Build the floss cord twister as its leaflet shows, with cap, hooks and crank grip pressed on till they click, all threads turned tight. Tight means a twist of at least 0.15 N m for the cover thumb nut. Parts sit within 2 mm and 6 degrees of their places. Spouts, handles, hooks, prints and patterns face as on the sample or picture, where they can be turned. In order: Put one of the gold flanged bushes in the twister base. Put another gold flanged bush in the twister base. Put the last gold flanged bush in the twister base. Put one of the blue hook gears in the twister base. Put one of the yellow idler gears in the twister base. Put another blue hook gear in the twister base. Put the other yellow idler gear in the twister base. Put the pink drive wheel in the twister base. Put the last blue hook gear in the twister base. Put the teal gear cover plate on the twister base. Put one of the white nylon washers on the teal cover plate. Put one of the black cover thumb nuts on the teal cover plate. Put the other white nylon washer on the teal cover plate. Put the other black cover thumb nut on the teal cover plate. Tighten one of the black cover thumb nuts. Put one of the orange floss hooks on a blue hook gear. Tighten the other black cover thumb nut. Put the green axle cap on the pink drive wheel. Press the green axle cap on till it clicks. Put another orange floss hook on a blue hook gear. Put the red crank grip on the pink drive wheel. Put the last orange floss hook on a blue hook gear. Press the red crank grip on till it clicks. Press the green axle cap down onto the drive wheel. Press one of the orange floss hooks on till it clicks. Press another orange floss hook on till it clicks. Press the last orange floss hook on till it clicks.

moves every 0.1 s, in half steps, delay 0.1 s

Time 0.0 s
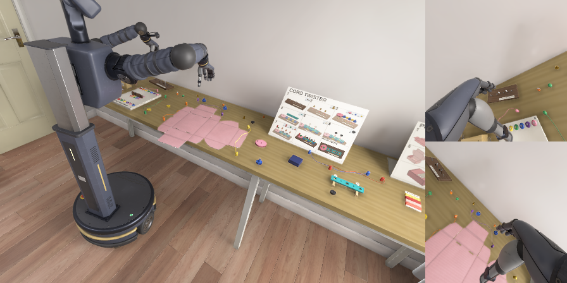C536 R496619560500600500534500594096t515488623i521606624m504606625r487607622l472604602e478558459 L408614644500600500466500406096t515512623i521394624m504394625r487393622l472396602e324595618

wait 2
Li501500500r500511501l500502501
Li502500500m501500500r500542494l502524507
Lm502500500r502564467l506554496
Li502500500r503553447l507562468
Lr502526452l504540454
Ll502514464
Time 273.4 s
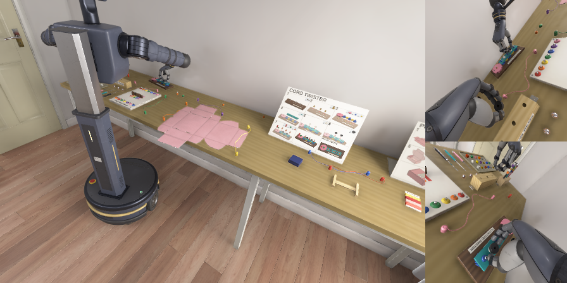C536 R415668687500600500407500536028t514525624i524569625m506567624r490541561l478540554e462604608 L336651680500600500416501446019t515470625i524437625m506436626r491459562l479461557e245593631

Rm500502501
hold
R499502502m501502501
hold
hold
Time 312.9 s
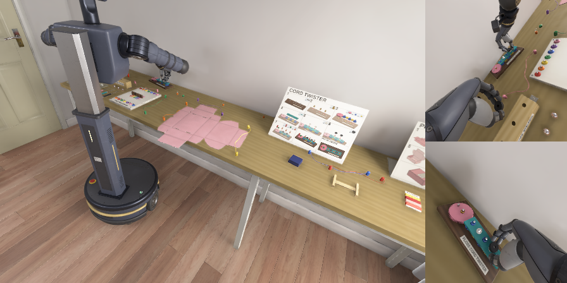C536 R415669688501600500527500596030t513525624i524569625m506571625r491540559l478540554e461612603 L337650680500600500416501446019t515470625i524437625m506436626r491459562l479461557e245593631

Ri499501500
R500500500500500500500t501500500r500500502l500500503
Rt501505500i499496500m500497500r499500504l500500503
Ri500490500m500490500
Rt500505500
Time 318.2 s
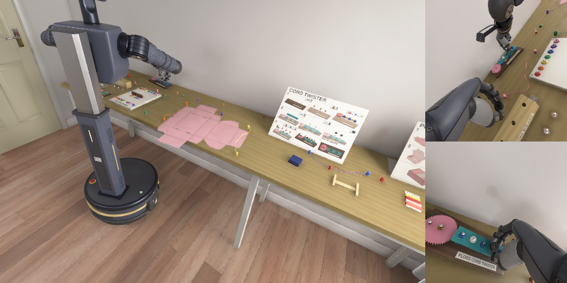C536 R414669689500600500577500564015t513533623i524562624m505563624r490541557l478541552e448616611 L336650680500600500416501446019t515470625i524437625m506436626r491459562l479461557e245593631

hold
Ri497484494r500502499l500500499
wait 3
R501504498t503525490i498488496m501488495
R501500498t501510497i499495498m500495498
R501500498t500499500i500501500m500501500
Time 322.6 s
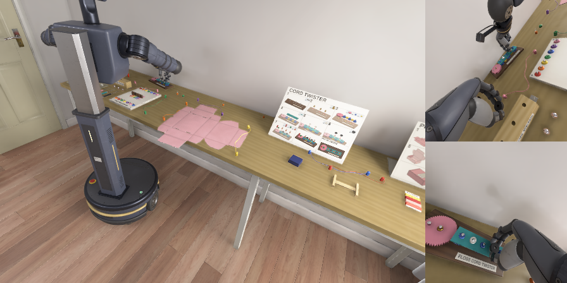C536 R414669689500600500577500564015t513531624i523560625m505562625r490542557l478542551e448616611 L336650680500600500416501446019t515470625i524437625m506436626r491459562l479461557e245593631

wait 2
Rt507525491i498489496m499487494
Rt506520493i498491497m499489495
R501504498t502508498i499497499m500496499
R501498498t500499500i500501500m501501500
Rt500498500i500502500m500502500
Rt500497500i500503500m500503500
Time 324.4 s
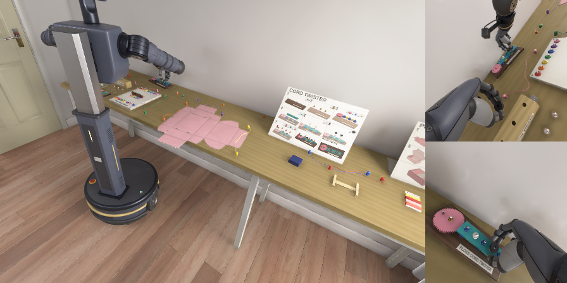C536 R414669689500600500548500588031t514524624i524570625m507569625r490540564l479539559e457614606 L336650680500600500416501446019t515470625i524437625m506436626r491459562l479461557e245593631

R502498501502446501500r500500502
hold
R499498502500496500500
hold
hold
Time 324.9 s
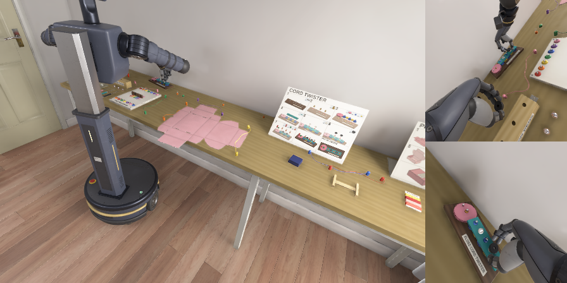C536 R415669689500600500525500597031t514524624i524570625m507569625r490540566l479539559e461612603 L336651680500600500416501446019t515470625i524437625m506436626r491459562l479461557e245593631

hold
hold
Rt501506500i500493500m500495500
Rt501510500i500490500
Rt501509501i500496500m500495500
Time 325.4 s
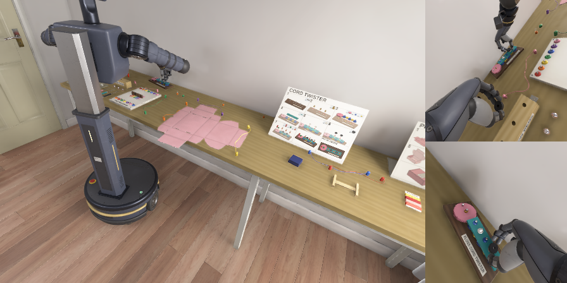C536 R415669689500600500525500597022t515528624i524564625m507566625r490540566l479539559e461612603 L336651680500600500416501446019t515470625i524437625m506436626r491459562l479461557e245593631

Rt500497500i500495500m500495500
Rt501503499m500498499
Rt502517494i498490497m499492496r500500498l500500498
Rt503527490i498487495m499489494r500500497
Rt502525491m499490496l501500497
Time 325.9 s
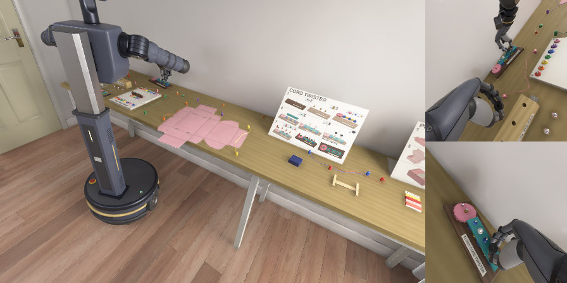C536 R415669689500600500525500597016t515530624i524561625m506562624r490540564l478540558e461612603 L336651680500600500416501446019t515470625i524437625m506436626r491459562l479461557e245593631

R501502498500510500500t502525491r500500497
R500508500500532500500i497488496r500500497l501501498
R498512499500550500500t503523492m500490496l500500498
R500510500500556500500t504527489i497486495m500488495r500500497l500500498e459518523
R501510498498558499500t507530488i498485494m500486494l500500498e458512527
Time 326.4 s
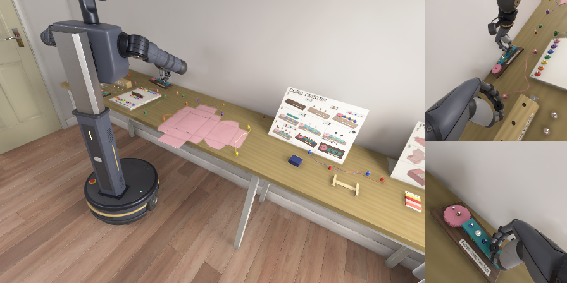C536 R414669689500600501553499585015t511531623i524560625m506563625r490540560l479540555e455615607 L336650680500600500416501446019t515470625i524437625m506436626r491459562l479461557e245593631

R503510499498558499500t509532486i497485494m499484493r500501497l500501498
R503510499498548499500t511531487i497486494l500501498
R501508498498526499500t512530487i497488495m498485493r500501498l500501498
Rt513529488
Rt513528489m499485494r499501499
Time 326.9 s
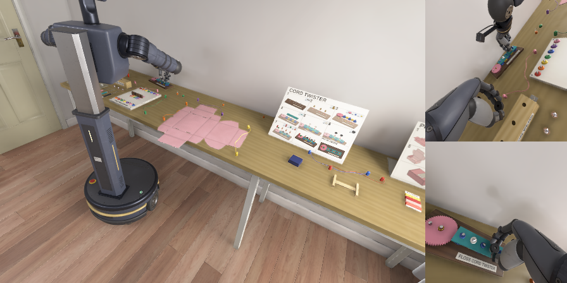C536 R414669689500600500577499564014t509532623i524559624m505563625r490541557l478541552e448617611 L336650680501600500416501446019t515470625i524437625m506436626r491459562l479461557e245593631

Rt513527489m500486494l500501499
Rt513526490m501487495
Rm501488495r500501499
Rt513525490
Rt512525491r500501499
Rt512525491
Rt508515495i497492497m500493497
R500502500t501503500i500499500m500499500
R500498500t500499500i500501500m500501500
Rt500498500i500502500m500502500
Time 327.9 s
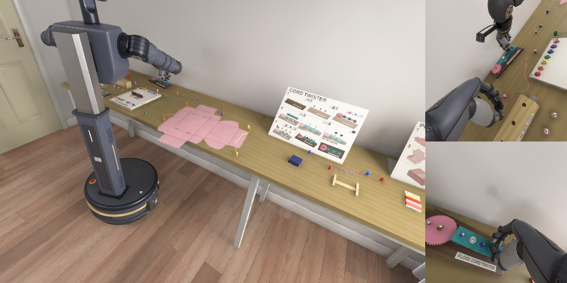C536 R414669689500600500577500564017t510531624i525560625m506563625r490543556l478542551e448617611 L336650680500600500416501446019t515470625i524437625m506436626r491459562l479461557e245593631

Rt501497500i500504500m500503500
Rt502495500i500507500m500505500r500499502l500499501
Rt504495500i499507500m500505500
Ri499505500m500502500r500498506l500499504
Rm500501500r500499504l501497505
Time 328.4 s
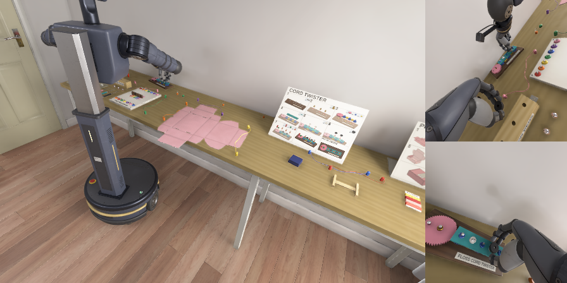C536 R414669689500600500577500564029t513525624i525568625m506569625r490542557l478541552e448617611 L336650680500600500416501446019t515470625i524437625m506436626r491459562l479461557e245593631

R500498500t501500500l501498506
R501498498500488500500t501500501r500500505
R501498498500456500500i499500500l500501503
R501500498499428502500l500500502
R503500499499416502500e565476462
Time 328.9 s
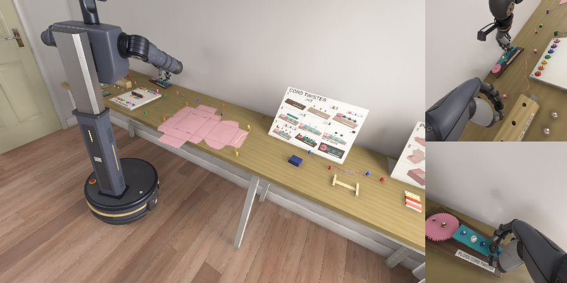C536 R414669689500600500562500578031t515524624i524569625m506569625r490540565l478539559e454615607 L336651680501600500416501446019t515470625i524437625m506436626r491459562l479461557e245593631

R503500499502426501500r500500501
R502498501502458501500
hold
hold
hold
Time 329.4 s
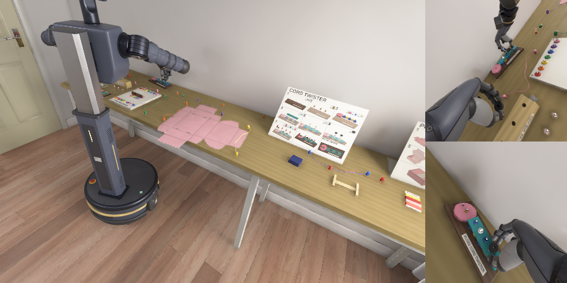C536 R415669689500600500525500597031t515524624i523569625m506569625r490540566l478539560e461612603 L336651680500600500416501446019t515470625i524437625m506436626r491459562l479461557e245593631

Rt500505500i500495500m501494500
Ri500490500m501490500
Rt500505500m500495500
Rt500505500i500496500m500495500
Rt501505499i500500499m499498499
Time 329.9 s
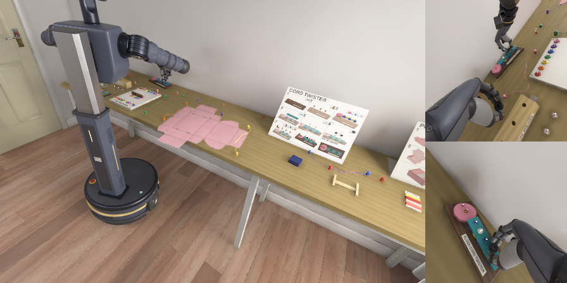C536 R415669689500600500525500597020t515528625i524562626m506563626r490540566l478539560e461612603 L336651680500600500416501446019t515470625i524437625m506436626r491459562l479461557e245593631

Rt502518494i499494497m499491496r500500498l501500498
Rt503529488i498488495m499487493r500500497
Rt503530487i498485495m499485493l501501497
R500502500500508500500t503530487i497485495m500485493r500500497
R498506499500530500500t504530487i497484495m500484493r500500497l501500497
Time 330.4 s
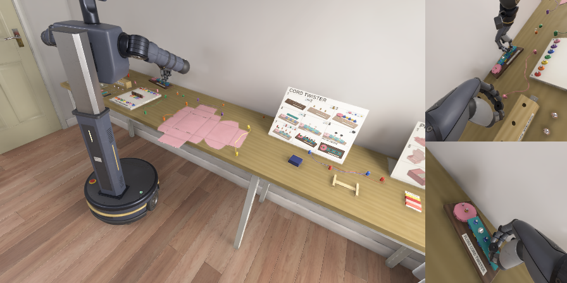C536 R415669689500600500527500596015t515532624i524562625m505562625r490540563l479540557e461613603 L336650680500600500416501446019t515470625i524437625m506436626r491459562l479461557e245593631

R498510499500548500500t504530487i497484494l500500498
R498510499500556500500t504532486i497483494m499483492r500500497l500500498e459516525
R498510499498558499500t505530487i497485494l500500498e455512528
R500510500498558499500t507528488i497486495m500484493r500501497l500501498
R501508498498550499500t510527489i498488495l500501498
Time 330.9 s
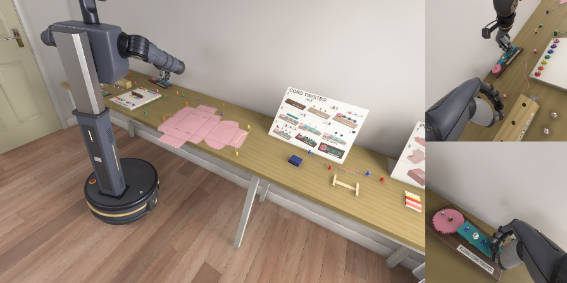C536 R414669689500600501569500573014t508532623i524559624m505562625r490540559l479540553e451616609 L336651680500600500416501446019t515470625i524437625m506436626r491459562l479461557e245593631

R501508496498528499500t512526490i498489496m501484493r500501498l500501498
Rt513525491i498490497m499484493r500501498
Rt514524491i497491497l500501499
Rt514523492m498485493r499501499l500501499
Rt514521493i497491497m498486494r499501499
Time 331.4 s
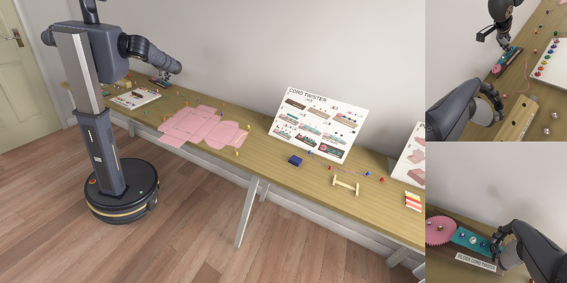C536 R415669689500600501577499564015t510532623i524560625m507563625r490542556l478541551e448617611 L336650680500600500416501446019t515470625i524437625m506436626r491459562l479461557e245593631

hold
hold
Ri498490496r500501500
Rt510524491
hold
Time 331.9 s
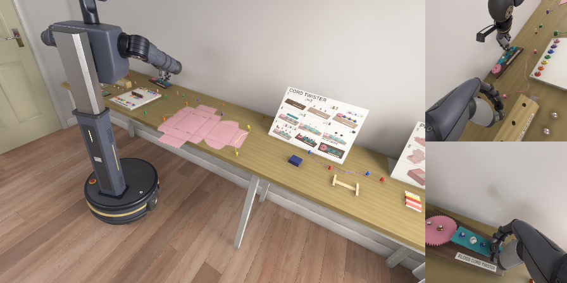C536 R415669689500600501577499564015t513531624i524560625m505562625r490543556l478542551e448617611 L336650680500600500416501446019t515470625i524437625m506436626r491459562l479461557e245593631

Rt510526490i497488496m500485494
Rt510527489i497487495m500484493
hold
R499506497t506517494i499492497m500490496
R499502497t501503500i500499500m500498500
R499498497t500499500i500501500m499501500
Rt500497500i500503500m499502500
Rt501497500i500504500m499503500
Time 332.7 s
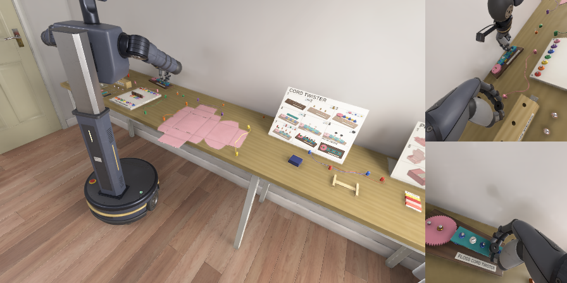C536 R415669689500600500577500564019t513530624i524562625m506564626r490543556l478542551e448617611 L336651680500600500416500446019t515470625i524437625m506436626r491459562l479461557e245593631

R501500498t501495500i500505500m500505500r500499501l500499501
Rt501496500i500506500r500500503
Rt501497500i500504500r500499504l501498505
Rr500499503l501499503
R499498502t501499500m501501499r500498506l501499506
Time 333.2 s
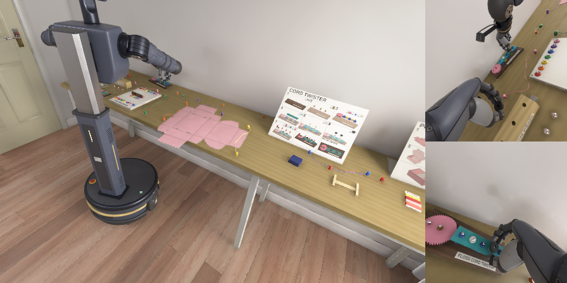C536 R415669689500600500577500564030t514525624i524569625m505569626r490542559l478540554e448617611 L336650680500600500416501446019t515470625i524437625m506436626r491459562l479461557e245593631

R499498502500488500500m501500500
R500498500500456500500r500499505l500499504
R501498496500428500500r500500502l500500502e561482467
R503500497499416502500r500500502
R502500501499426502500r500500501
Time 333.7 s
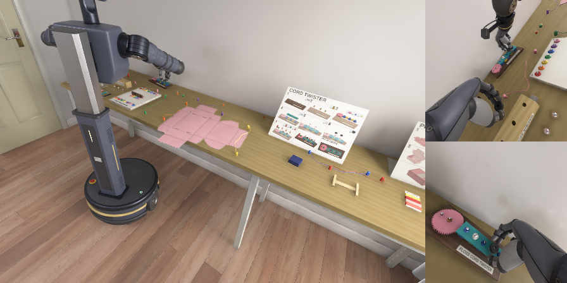C536 R414669689500600500549500587031t515524624i524569625m506569626r490541565l478539559e458614605 L336650680500600500416501446019t515470625i524437625m506436626r491459562l479461557e245593631

R502498501502458501500
hold
R498500499
hold
Rt500506501i500495501m500494500
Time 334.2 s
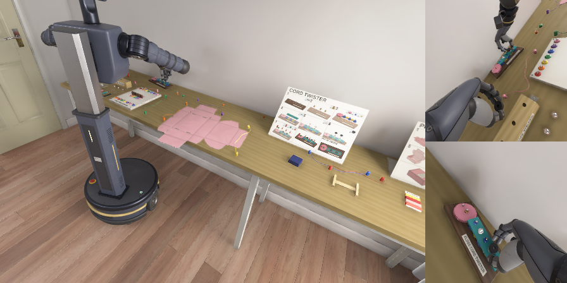C536 R415669689500600500525500597031t515524624i524569625m506569626r490540566l478539559e461613603 L336651680500600500416501446019t515470625i524437625m506436626r491459562l479461557e245593631

Rt500510501i500490501
Ri500493500m500494499
Ri500494500m500494500
Rt501510497i499495498m500495498r500500499
Rt503520492i498490496m499490496r500500497l501500497
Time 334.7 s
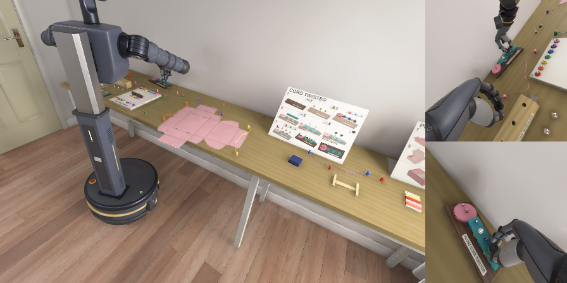C536 R415669689500600500525500597018t514530625i524562626m507563626r490540566l478539559e461613603 L336650680500600500416501446019t515470625i524437625m506436626r491459562l479461557e245593631

R500504500500508500500t503522491i498490496m499490495
R498508499500530500500t502518493i498492497m499492496r500500497
R498510499500550500500t503522492i498491497m500491496r500500497l501501498e466514522
R500510500498556499500t505527489i498488495m500487494l501501498e461512526
R500508500498558499500t508531487i497486495m500484493r500500497l500500498e454514526
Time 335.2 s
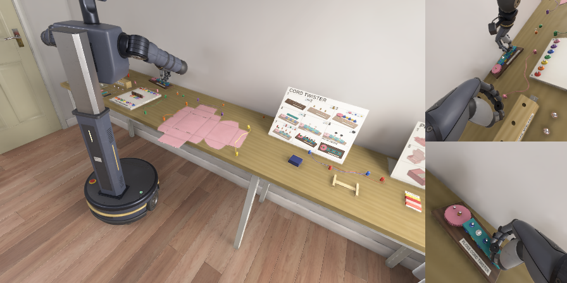C536 R414669689500600501552500586016t510531624i524560625m506564625r490540561l479540555e456615607 L336650680500600500416501446019t515470625i524437625m506436626r491459562l479461557e245593631

R502508501498558499500t510532486m499483492r500500497l500500498e450516524
R503508499498550499500m498482492l500500498e458512521
R503508497498530499500t510531487i498490496m498482492r500501497l500501498
Rt511529488i498491496l500501498
R506506496t512527490i498492497m500483493
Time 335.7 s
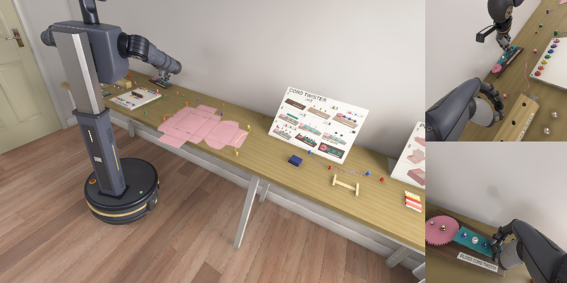C536 R414670689500600500577500564014t509533623i524557624m505564625r490541558l478541552e447617611 L336651680501600500416501446019t515470625i524437625m506436626r491459562l479461557e245593631

Rt513526490i498493497r500501499l500501499
Rt513524491i498493498m500484493l500501499
Ri498494498m500485493
Rr499501499
Rt511523492m500485494
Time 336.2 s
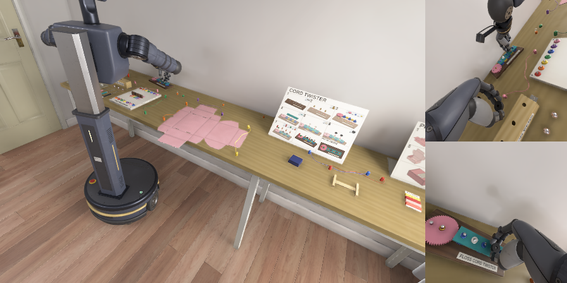C536 R414669689500600500577500564015t512532624i524558624m506564625r490542557l478542551e447617611 L336650680500600500416501446019t515470625i524437625m506436626r491459562l479461557e245593631

hold
Rt504522492
Rt495516493i499494498m499488495
Rt495506498i500494499m500499501r500501499
Rt494488505i501503502m500510506r501498507l501498506
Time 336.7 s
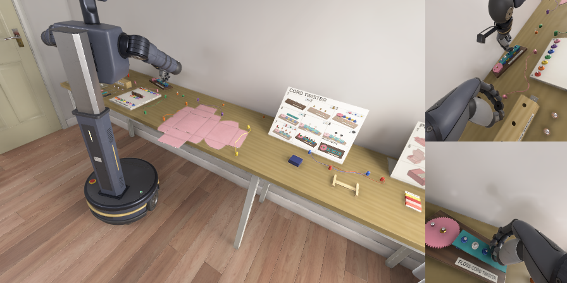C536 R415670689500600500577500564000t520546620i523556624m506551620r489543556l478542551e447617611 L337651680500600500416500446019t515470625i524437625m506436626r491459562l479461557e245593631

R498498499t495480504i501511501m501520506
R500494500t495478504i501513501m500518504
R500494500t497481501m500510500
Rt498487500m500502499r500500502l500500502
Rt498490500i500501500m500499499
